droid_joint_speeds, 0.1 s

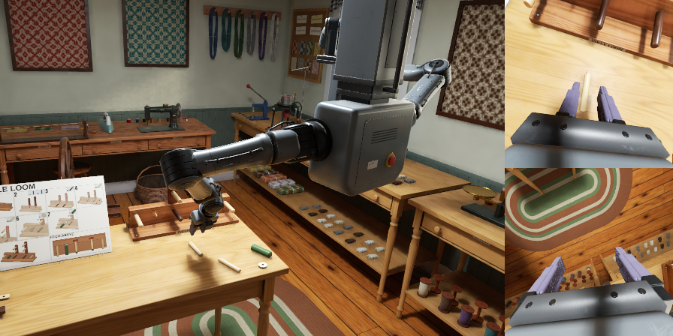R joints 7 123 -5 111 -70 32 -131, 383 -508 430, 14 6 -99, 91 -41 10, 94. L joints 66 75 -107 120 -18 -39 -77, 442 328 99, 57 -5 -82, -9 -100 0, 34. Torso joints 738. Base. Camera -722 1050 836, 72 -61 -33, -63 -78 6

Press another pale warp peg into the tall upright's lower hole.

[0.01, 0.00, -0.01, 0.00, 0.00, 0.00, -0.01, 0.00, -0.17, 0.01, -0.11, 0.02, 0.33, -0.10, -0.14, 0.63, 0.000, 0.000, 0.000, 0.00]
